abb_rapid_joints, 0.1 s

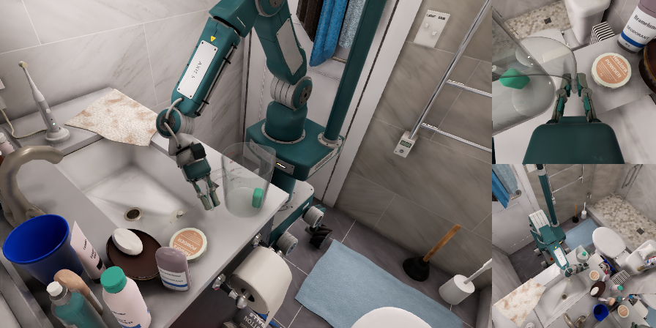R joints 0 27 113 -105 -58 50, 513 160 230, 17 81 -55, 97 -23 -4, 9. Camera 766 471 710, -56 -49 -67, -69 72 6
MoveAbsJ [0.4,27.0,113.2,-105.3,-57.8,50.4], vmax, fine, tool0;
g_MoveTo 8.6;

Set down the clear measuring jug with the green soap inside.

MoveAbsJ [0.6,28.1,113.2,-104.9,-57.8,49.5], vmax, fine, tool0;
g_MoveTo 0.0;
